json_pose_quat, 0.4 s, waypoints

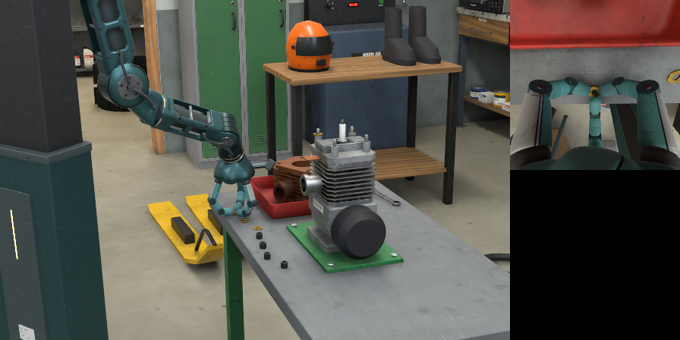R 391 -104 -2, 0 0 -100, -94 -34 0, 15, tips 0 -16 136, 13 8 136, -13 8 137. Base. Camera -1030 -1163 664, 78 55 -30, 57 -82 -3
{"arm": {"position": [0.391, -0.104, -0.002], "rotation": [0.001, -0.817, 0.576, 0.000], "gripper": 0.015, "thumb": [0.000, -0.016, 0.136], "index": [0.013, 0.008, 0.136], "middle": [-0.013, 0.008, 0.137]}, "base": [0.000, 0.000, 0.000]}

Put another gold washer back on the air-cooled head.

{"arm": {"position": [0.391, -0.104, 0.008], "gripper": 0.000, "thumb": [0.000, -0.014, 0.135], "index": [0.009, 0.006, 0.134], "middle": [-0.010, 0.005, 0.134]}}
